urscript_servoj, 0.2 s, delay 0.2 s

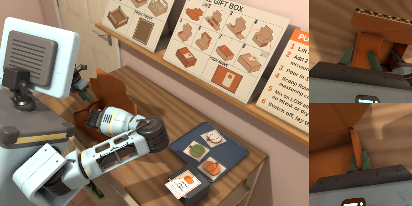R joints 137 31 -111 135 55 -81 110, 460 -109 885, 59 0 -81, 0 -100 0, 9. L joints 136 45 -90 124 94 -78 82, 454 127 971, 23 -22 -95, 1 -97 23, 47. Torso joints 347. Base. Camera -115 -842 1815, 58 52 -63, 67 -74 0
servoj([2.3949, 0.5475, -1.9393, 2.3528, 0.9675, -1.4152, 1.9133]) # right
rq_move(233) # right
servoj([2.3754, 0.7909, -1.5681, 2.1669, 1.6328, -1.3603, 1.4391]) # left
rq_move(146) # left
set_torso([0.347])
set_base([0.000, 0.000, 0.0000])

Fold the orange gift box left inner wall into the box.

servoj([2.3768, 0.5411, -1.9632, 2.3502, 0.9157, -1.4206, 1.9352]) # right
rq_move(236) # right
servoj([2.3761, 0.6555, -1.7049, 2.3087, 1.1934, -1.4118, 1.7552]) # left
rq_move(92) # left
set_torso([0.346])
set_base([0.000, 0.000, -0.0005])
